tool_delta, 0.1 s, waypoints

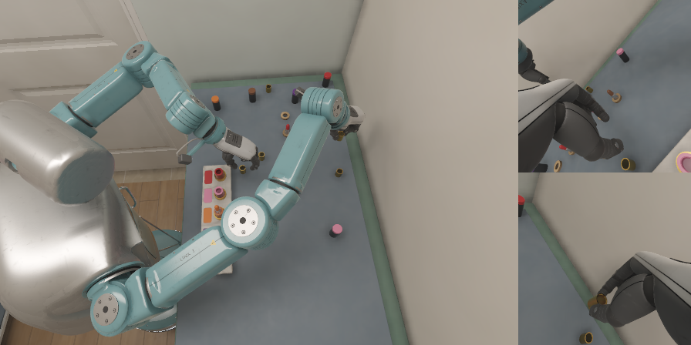R 205 656 430, 0 100 0, 92 0 40, 5, tips 15 33 124, 16 61 125, 7 44 66. L -61 671 344, 1 100 0, -99 1 12, 20, tips 15 -23 125, 15 -71 125, 7 -43 74. Base. Camera 799, -3 90 44, 100 3 0

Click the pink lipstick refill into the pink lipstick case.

R500500501500500500495t501516495i502484495m500500497 L451443507500500500499t500501499i501500500m500500500 B500500500
